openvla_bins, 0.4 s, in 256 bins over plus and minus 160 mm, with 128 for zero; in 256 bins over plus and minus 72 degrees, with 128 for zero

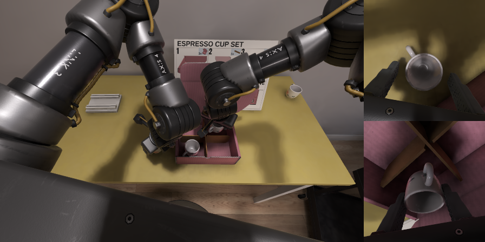R 145 9 613, 19 27 94, -86 -41 29, 55. L -98 86 583, -26 31 92, 73 -55 39, 79. Base. Camera 583, 0 -57 -82

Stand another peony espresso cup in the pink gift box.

128 138 143 128 128 128 110 126 130 135 129 129 128 114 128 128 128
